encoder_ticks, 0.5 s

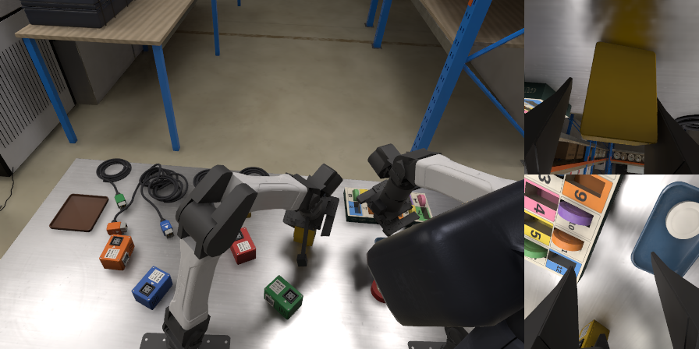R joints 24 4 107 57 96 -97, 396 -217 102, 22 -2 -97, -84 -51 -18, 75. L joints 46 17 106 27 104 23, 371 9 44, 51 -19 -84, 33 94 -1, 75. Camera -239 135 817, 73 1 -68, 2 -100 2
2324,2093,3270,2699,3144,942,75,2575,2245,3249,2351,3230,2311,75

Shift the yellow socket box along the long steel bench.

2324,2093,3270,2699,3144,942,75,2574,2255,3250,2369,3223,2307,74
